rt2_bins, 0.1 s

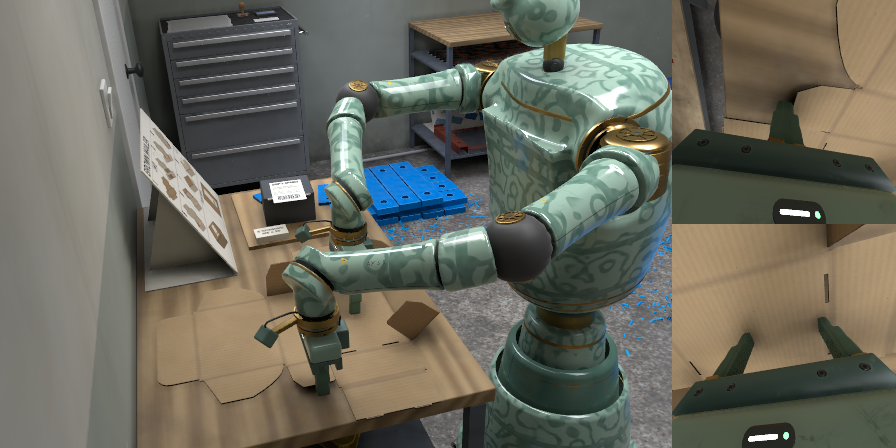R 500 17 15, 6 0 -100, 0 -100 0, 90. L 609 258 12, 0 0 -100, -1 -100 0, 0. Base. Camera 757 1083 736, -20 -87 -46, -97 25 -6

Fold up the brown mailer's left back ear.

0 128 128 128 128 128 128 45 128 127 132 115 128 128 255 128 128 128
